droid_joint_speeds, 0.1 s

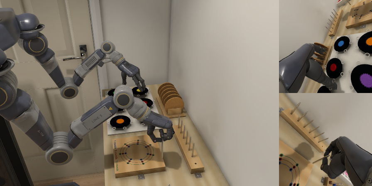R joints -13 27 8 96 -19 -80 -6, 573 -208 115, 10 -27 -96, 99 3 10, 0, tips 17 36 106, 19 53 108, 6 44 66, -10 41 60, -22 41 54. L joints 32 27 -20 102 41 -90 -44, 514 209 130, 19 -1 -98, -69 71 -14, 96, tips 15 12 123, 23 -106 124, 6 -106 125, -10 -40 66, -21 -39 60. Torso joints 581. Base. Camera 402 -830 704, 12 86 -50, 99 -15 -3

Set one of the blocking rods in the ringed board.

[-0.36, -0.53, -0.31, 0.56, -0.62, -0.25, 0.28, 1.00, 0.000, 0.000, 0.000, 0.000, 0.000, 0.000, 0.000, 0.000, 0.000, 0.000, 0.000, 0.000, 0.000, 0.000, 0.000, 0.00, 0.00, 0.00, -0.01, 0.00, 0.00, 0.00, 0.00, 0.000, 0.000, 0.000, 0.000, 0.000, 0.000, 0.000, 0.000, 0.000, 0.000, 0.000, 0.000, 0.000, 0.000, 0.000, 0.000, 0.000, 0.000, 0.00]
